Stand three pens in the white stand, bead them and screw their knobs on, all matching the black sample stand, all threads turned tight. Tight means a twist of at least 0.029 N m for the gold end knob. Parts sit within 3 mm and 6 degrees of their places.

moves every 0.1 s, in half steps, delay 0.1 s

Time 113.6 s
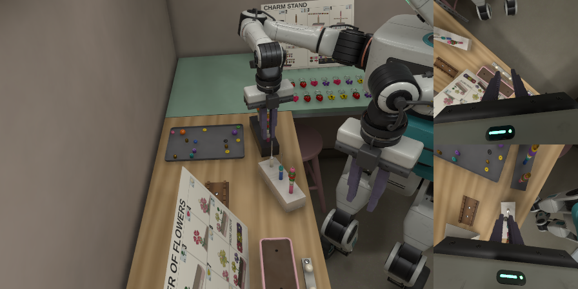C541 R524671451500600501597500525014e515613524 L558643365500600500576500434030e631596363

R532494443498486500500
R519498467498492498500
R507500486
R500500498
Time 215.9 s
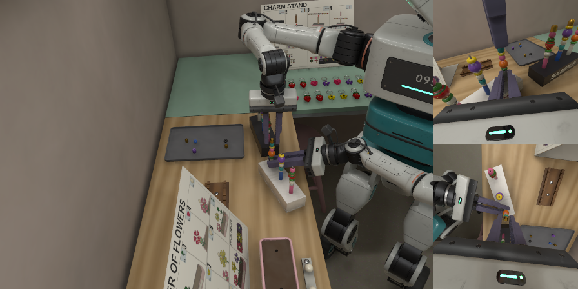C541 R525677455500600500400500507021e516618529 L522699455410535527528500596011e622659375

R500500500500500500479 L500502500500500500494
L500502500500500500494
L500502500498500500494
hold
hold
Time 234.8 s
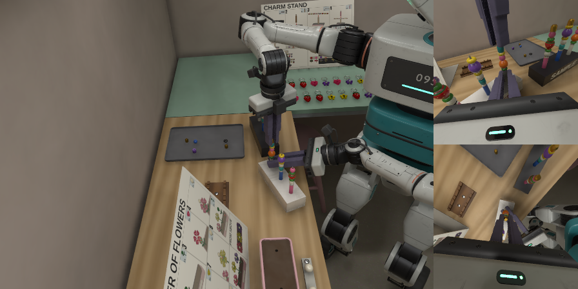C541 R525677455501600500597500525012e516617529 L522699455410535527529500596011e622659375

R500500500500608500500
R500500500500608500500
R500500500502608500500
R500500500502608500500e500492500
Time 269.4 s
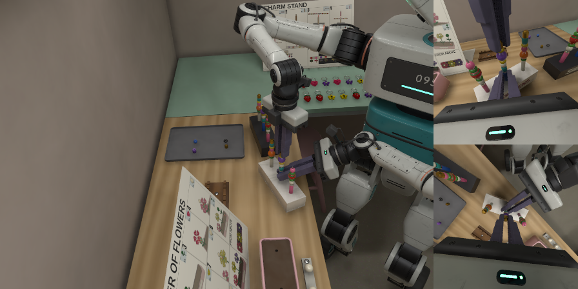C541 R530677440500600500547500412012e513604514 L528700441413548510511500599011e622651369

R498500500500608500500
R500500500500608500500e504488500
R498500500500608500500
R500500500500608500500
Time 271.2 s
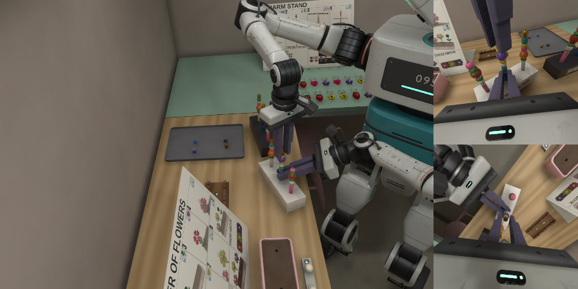C541 R530677440500600500414500448021e514601513 L528700441413548510511500599011e622651369

R500500500500412500500
R500500500500396500500
R500500500500392500500e500502500
R500500500500392500500
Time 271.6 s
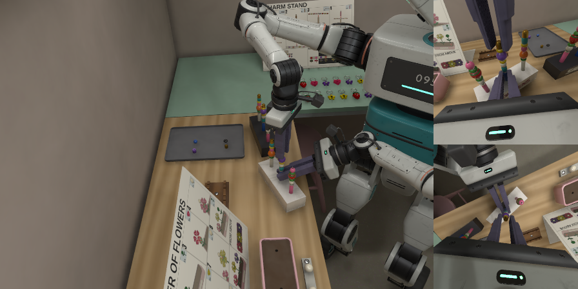C541 R530677440500600500463500407021e514602513 L528700441413548510511500599011e622651370

R500498500500392500500
R500500500500392500500
R498500500500392500500
R498500500500392500500e498506500
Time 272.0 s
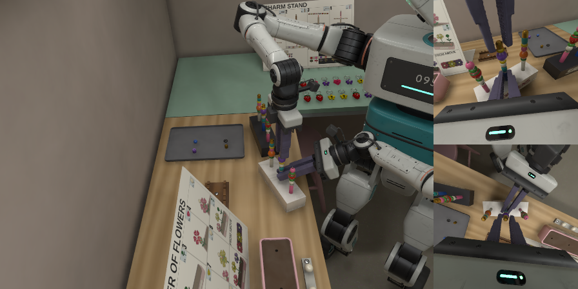C541 R530677440500600500534500406021e513604513 L528700441413548510511500599011e622651369

R500500500500392500500
R502500500500392500500e500500500
R500500500500392500500
R500500500500392500500
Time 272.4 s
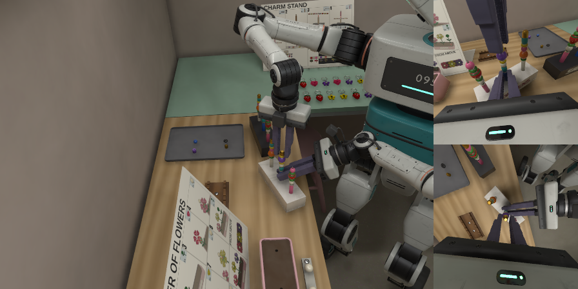C541 R530677440500600500592500461021e513605513 L528700441413548510511500599011e622651370

R500500500500392500500
R500500500500392500500e500502500
R500500500500392500500
R500500500500392500500
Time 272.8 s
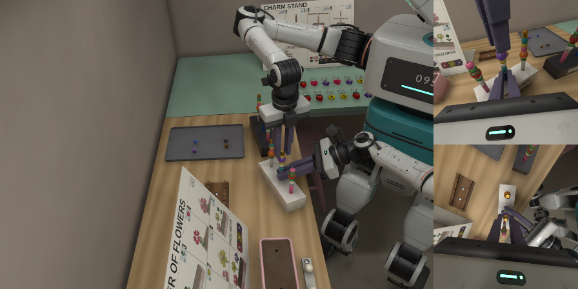C541 R530677440499600500587500550021e513607513 L528700441413548510511500599011e622651370

R500502500500392500500
R500500500500392500500e500502498
R500500500500392500500
R500500500502392500500
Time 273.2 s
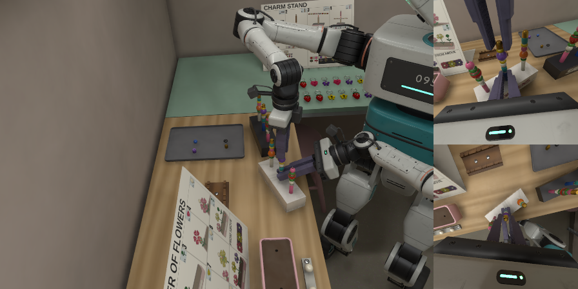C541 R530677440500600500522501597021e512608514 L528699441413548510511500599011e622651369

R500500500502392500500
R500500498500392500500e500500498
R500500500500392500500
R500500500500392500500
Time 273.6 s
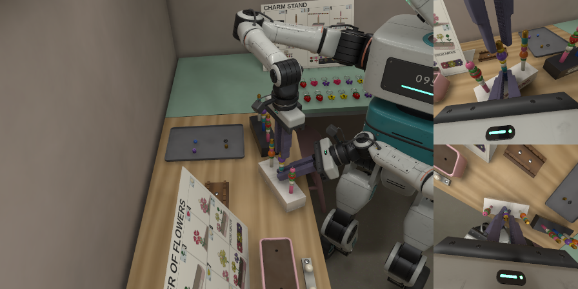C541 R530677440500600500453500588021e512609513 L528700441413548510511500599011e622651369

R500500500500392500500
R500500500500392500500e500500498
R500500502502400500500
R500500500500438500500
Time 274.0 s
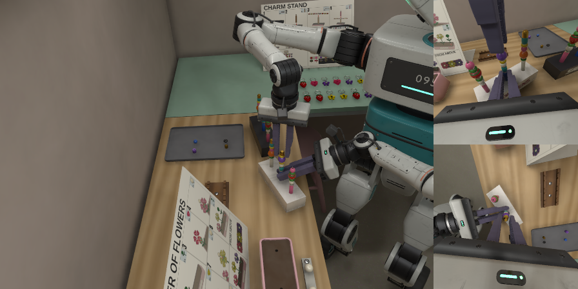C541 R530677440500600500403500525021e512610513 L528699441413548510511500599011e622651369

R500502500500478500500
R500500500
hold
R500500500500500500479
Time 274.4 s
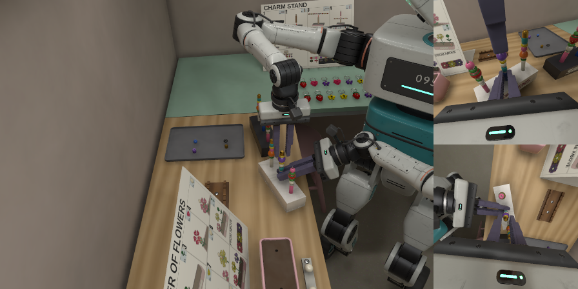C541 R530677440500600500400500497021e512611513 L528700441413548510511500599011e622651370

R500500500
hold
hold
R500500500500508500500
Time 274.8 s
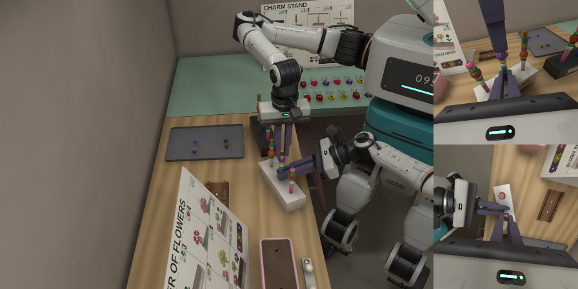C541 R530677440500600500400500497012e512611513 L528700441413548510511500599011e622651370

R500500500500546500500
R500500500500586500500
R500500500500604500500e502492500
R500500500500608500500
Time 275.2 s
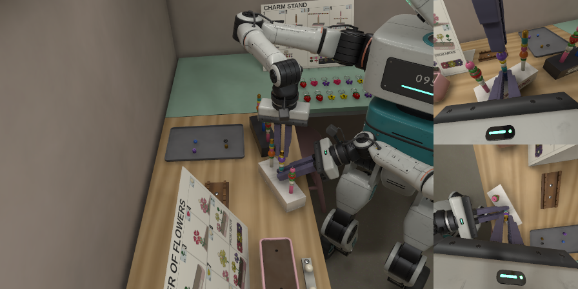C541 R530677440500600500413500549012e512610513 L528700441413548510511500599011e622651370

R500500500500608500500
R500500500500608500500e502492500
R500500500500608500500
R500500500500608500500
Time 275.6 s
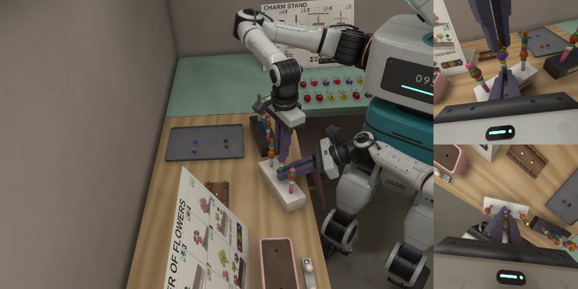C541 R530677440500600500477500597012e512609513 L528699441413548510511500599011e622651369

R500500500500608500500
R500500500500608500500e502490500
R500500500500608500500
R500500500500608500500
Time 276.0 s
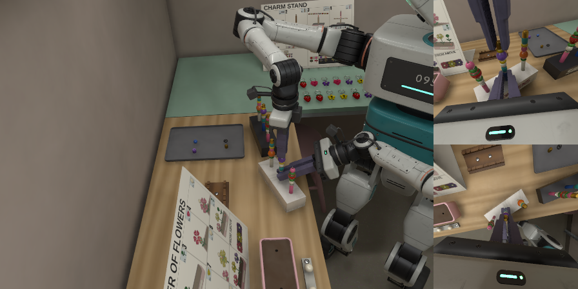C541 R530677440500600500547500588012e512608513 L528699441413548510511500599011e622651369

R500500500500608500500
R500500500500608500500e502492502
R500498500500608500500
R500498500500608500500
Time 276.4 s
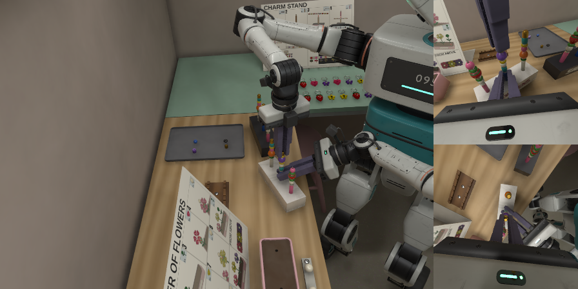C541 R530677441500600500597500526012e513607513 L528699441413548510511500599011e622651369

R500500498500608500500e502490500
R500500498500608500500
R500498500500608500500
R500498500500608500500e502492502
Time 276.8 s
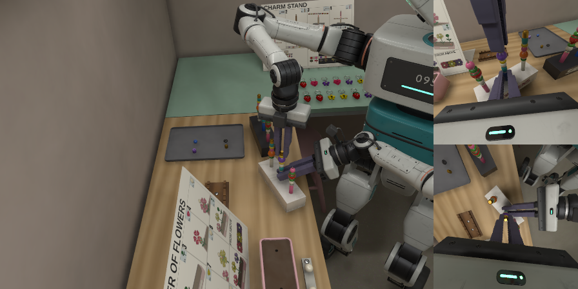C541 R530677440500600500585500447012e513605513 L528699441413548510511500599011e622651369

R500500500500608500500
R500500500500608500500
R500500498500608500500e502492500
R500498500500608500500
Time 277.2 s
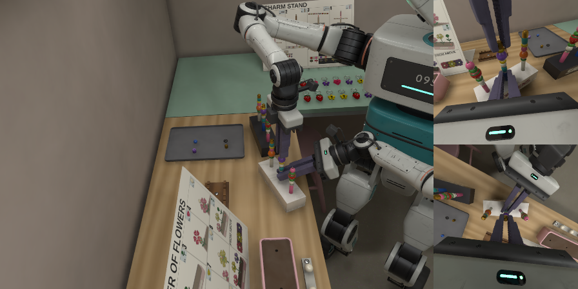C541 R530677440500600500508500400012e514603513 L528700441413548510511500599011e622651369

R500498500500608500500
R500500500500608500500e504488500
R500500500500608500500
R500498500500600500500
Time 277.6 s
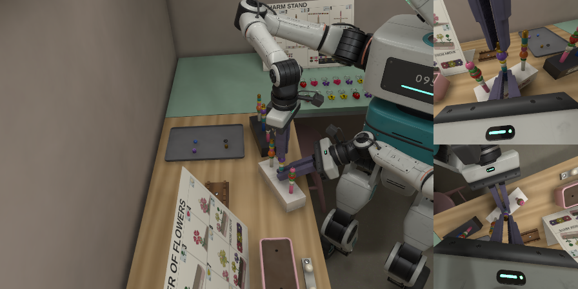C541 R530677440500600500441500420012e514602513 L528700441413548510511500599011e622651370

R500498500500562500500
R500500500500522500500
hold
hold
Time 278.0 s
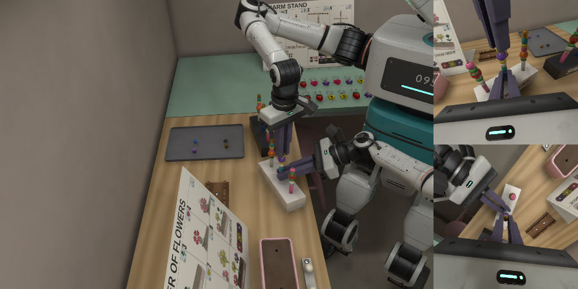C541 R530677440500600500415500448012e514601513 L528699441413548510511500599011e622651369

R500500500500500500510
R500498500500500500509
hold
R500500500
R500502500500492500500
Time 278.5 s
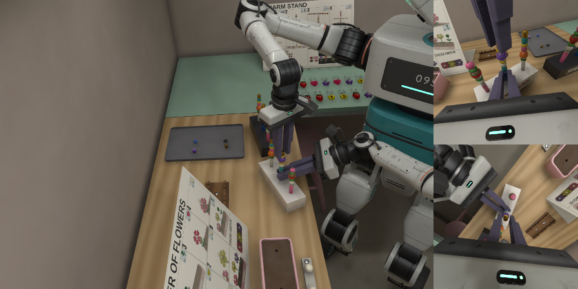C541 R530677440500600500415500448021e514601513 L528700441413548510511500599011e622651370

R500500500500454500500
R500500500500414500500e500500500
R500500500500396500500
R500500500500392500500
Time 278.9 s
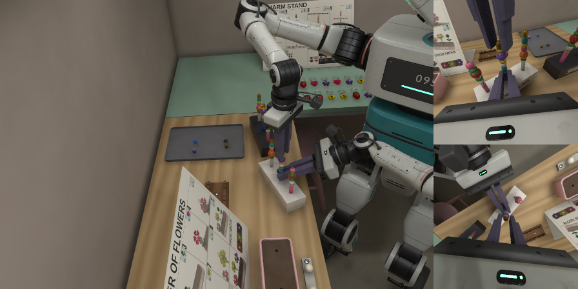C541 R530677440500600500445500416021e514602513 L528700441413548510511500599011e622651370

R500500500500392500500
R500500500500392500500e498506500
R500500500500392500500
R500500500500392500500
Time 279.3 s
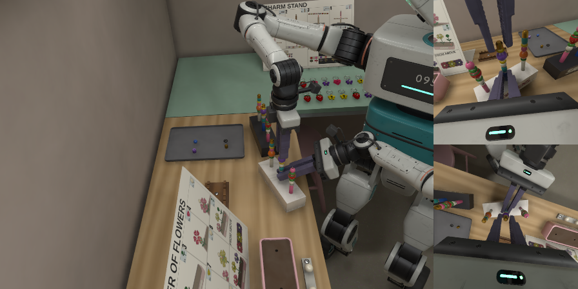C541 R530677440500600500534500406021e513604513 L528700441413548510511500599011e622651370

R500500500500392500500e498506502
R500500500500392500500
R500500498500392500500
R500500500500392500500e500502500
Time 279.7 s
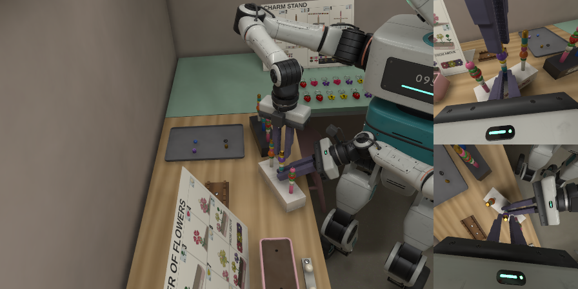C541 R530677440500600500588500452021e513605513 L528700441413548510511500599011e622651370

R500500500500392500500
R500500500500392500500
R500500500500394498500
R500500500500394498500e500502500
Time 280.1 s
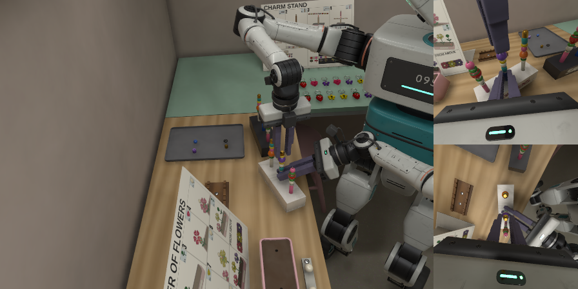C541 R530677440500600500591500541021e513607513 L528700441413548510511500599011e622651369

R500500500500392500500
R500500500500392500500
R500502500500392500500
R498500500500392500500e500500500
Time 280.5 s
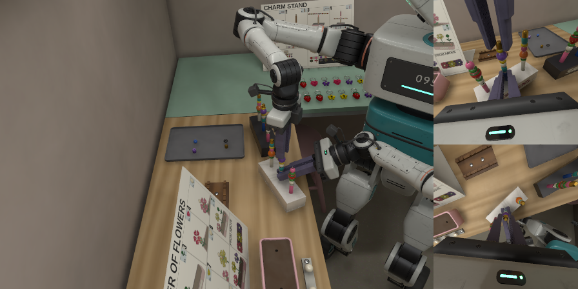C541 R530677440500600500542500591021e512608513 L528700441413548510511500599011e622651369

R500500500500392500500
R500500500500392500500
R500500500500392500500
R500500500500392500500e500502498
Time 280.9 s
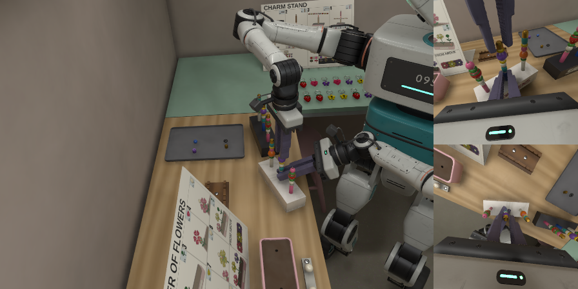C541 R530677440500600500453500588021e512610513 L528700441413548510511500599011e622651370

R500500500500392500500
R500500500500392500500
R500500500500392502500
R500500500500400502500e500498498
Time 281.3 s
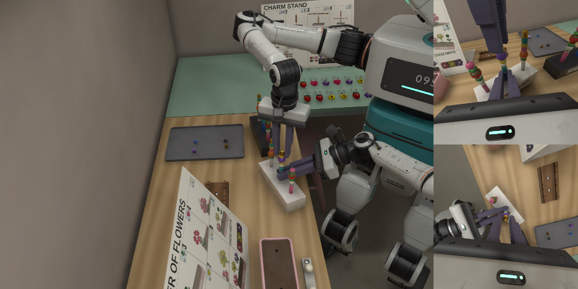C541 R530677440500600500403500525021e512611513 L528700441413548510511500599011e622651369

R500500500500438500500
R500500500500478500500
hold
hold
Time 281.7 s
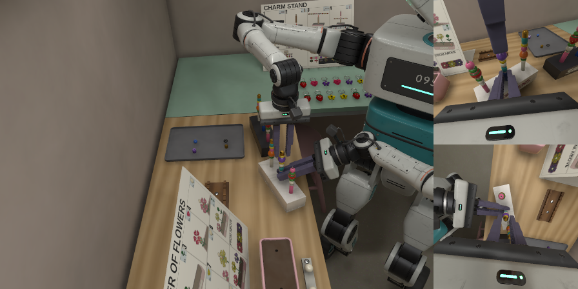C541 R530677440500600500400500497021e512610513 L528700441413548510511500599011e622651370

R500500500500502500479
hold
hold
hold
hold
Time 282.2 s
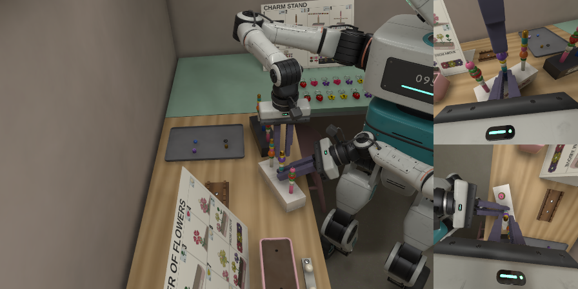C541 R530677440500600500400500498012e512610513 L528700441413548510511500599011e622651370

hold
R500500500500506500500
R500500500500544500500
R500500500500586500500
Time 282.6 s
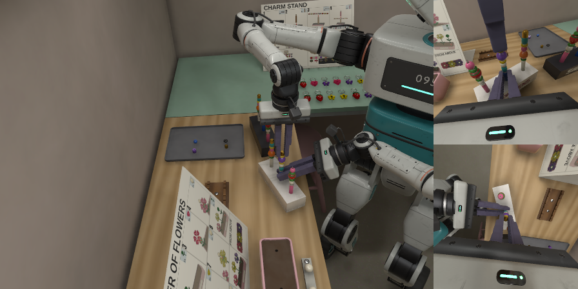C541 R530677440500600500401500512012e512610513 L528700441413548510511500599011e622651370

R500500500500604500500
R500500500500608500500e502490496
R500500500500608500500
R500500500500608500500
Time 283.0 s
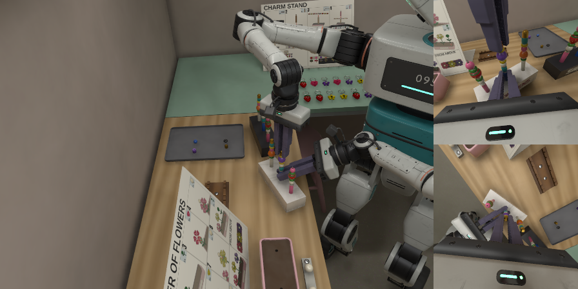C541 R530677440499600500433500574012e512610513 L528699441413548510511500599011e622651370

R500500500500608498500
R500500500500608500500e502490500
R500500500500608500500
R502500500498608500500
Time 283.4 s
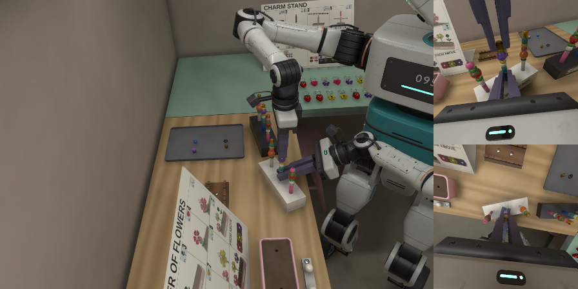C541 R530677440500600500518500598012e512608513 L528699441413548510511500599011e622651369

R500500500498608500500
R500500500500608500500e502490500
R500500498500608500500
R500500498500608500500
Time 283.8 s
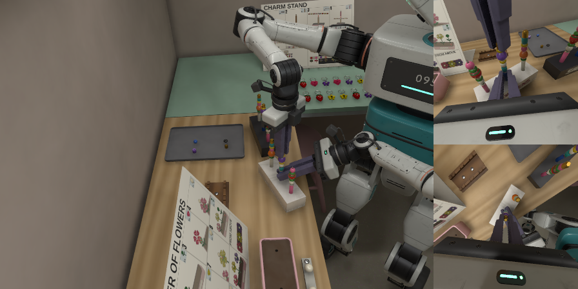C541 R530677441500600500585500553012e513607513 L528699441413548510511500599011e622651369

R500500498498608500500e502492502
R500500500498608500500
R500500500500608500500
R500500500500608500500
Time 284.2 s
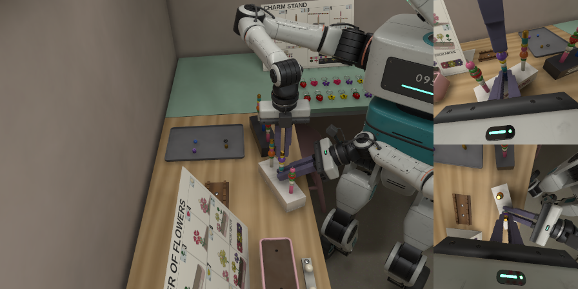C541 R530677441500600500597500474012e513606513 L528700441413548510511500599011e622651370

R500498498500608500500e502492500
R500498500500608500500
R500500500500608500500e504488500
R500500500500608500500
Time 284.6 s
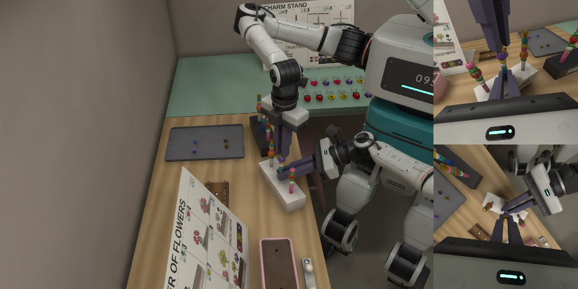C541 R530677440500600500556500417012e513605513 L528699441413548510511500599011e622651369

R500498498500608502500
R500500498500608502500
R500500500500608500500e502492500
R500500500500608500500
